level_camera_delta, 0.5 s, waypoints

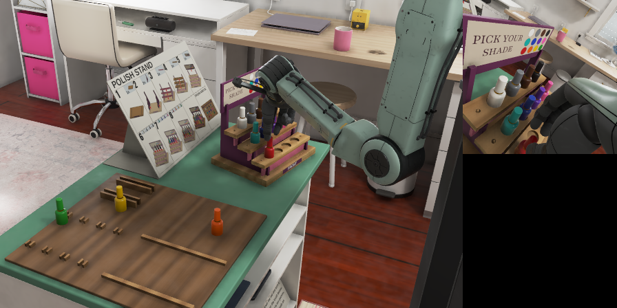R 123 664 1342, -11 99 10, 40 -5 92, 22, tips 20 36 149, 31 76 150, 8 77 150, -13 48 78. Base. Camera 803, 1 48 88, 100 -2 0

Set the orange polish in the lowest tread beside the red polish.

R418507323502500513501t500500500i500500500m500500500r500500501 B500500500
